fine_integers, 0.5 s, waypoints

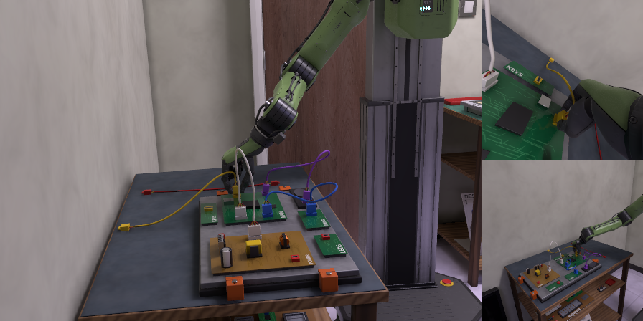R 390 -593 836, -6 -6 -100, -8 -99 6, 3, tips 11 36 123, 16 63 125, 7 45 62, -10 43 55. Base. Camera 1671 -613 1271, -96 3 -27, 4 100 -5
39039,-59292,83597,30754,-1273,-918,271,1149,3639,12263,1577,6272,12496,691,4550,6221,-996,4315,5529,0,0,0

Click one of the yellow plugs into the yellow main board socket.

38704,-59140,82259,30943,-1653,-965,0,2050,7441,10162,2378,2174,10196,688,4548,6234,-998,4318,5522,-1,-2,1
